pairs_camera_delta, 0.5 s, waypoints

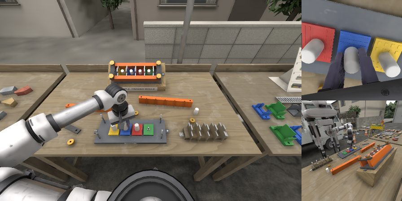R -131 133 604, 0 71 71, -91 30 -30, 22. Base. Head 0 45. Camera 573, 0 -71 -71

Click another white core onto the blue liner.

position x=+0 y=+12 z=+11 grip=-22 | base forward=+0 left=+0 turn_left=+0.0
